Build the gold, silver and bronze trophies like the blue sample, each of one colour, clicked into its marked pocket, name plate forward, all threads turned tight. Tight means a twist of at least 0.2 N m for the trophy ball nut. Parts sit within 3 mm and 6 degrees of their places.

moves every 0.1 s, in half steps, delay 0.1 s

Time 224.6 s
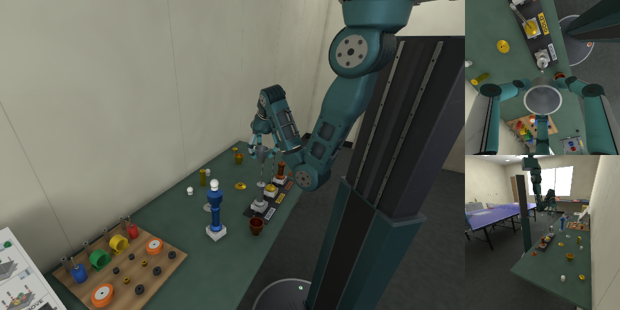C528 R530597437500600500511500401050t500467652i529517652m470517652e562588386

R500502500i484493494
Ri484493494
Ri484493495
Ri484493495
Ri484493494
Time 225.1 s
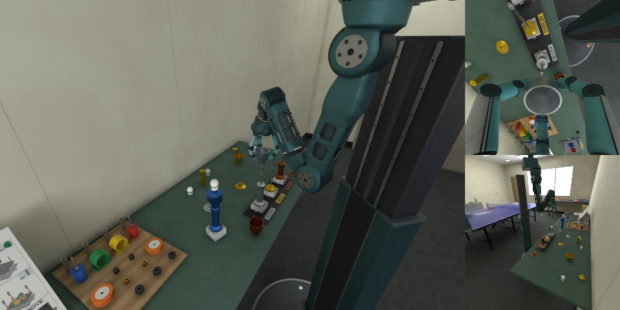C528 R530598437500600500511500401050t500467652i529517652m470517652e562589386

Ri484493494
R502502500i484493494
R509508507i484493494
R516516515i484493494
R512520512i484493494
R505522505i484493495
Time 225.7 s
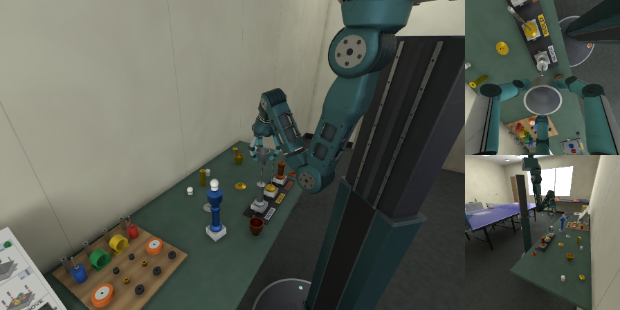C528 R532600438500600500511500401050t500467652i529517652m470517652e564589385

R500524500i484493494
R500530500i484493494
R498544502i484493494
R500558500i484493494
